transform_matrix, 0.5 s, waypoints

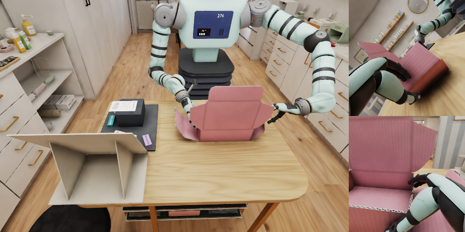R 474 -83 45, 26 69 -67, 96 -23 14, 81, tips 12 -13 101, 21 94 101, 2 101 99. L 515 186 71, -1 -55 -84, 1 84 -55, 34, tips 13 -18 105, 18 -62 105, 3 -67 104. Base. Camera 1079 -216 565, -77 2 -64, 3 100 0
right matrix: 0.061 0.964 0.259 0.474 0.685 -0.229 0.691 -0.083 0.726 0.136 -0.674 0.045; gripper: 0.081; thumb: 0.012 -0.013 0.101; index: 0.021 0.094 0.101; middle: 0.002 0.101 0.099
left matrix: -1.000 0.012 -0.011 0.515 0.016 0.837 -0.546 0.186 0.002 -0.546 -0.838 0.071; gripper: 0.034; thumb: 0.013 -0.018 0.105; index: 0.018 -0.062 0.105; middle: 0.003 -0.067 0.104
base: 0.000 0.000 0.000

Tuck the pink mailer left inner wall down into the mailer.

right matrix: 0.066 0.965 0.253 0.474 0.683 -0.228 0.694 -0.084 0.727 0.128 -0.674 0.043; thumb: 0.013 -0.013 0.101; index: 0.018 0.094 0.101; middle: 0.004 0.097 0.101
left matrix: -1.000 0.005 -0.008 0.515 0.009 0.724 -0.690 0.136 0.002 -0.690 -0.724 0.063; gripper: 0.043; thumb: 0.013 -0.012 0.104; index: 0.018 -0.069 0.105; middle: 0.003 -0.068 0.106
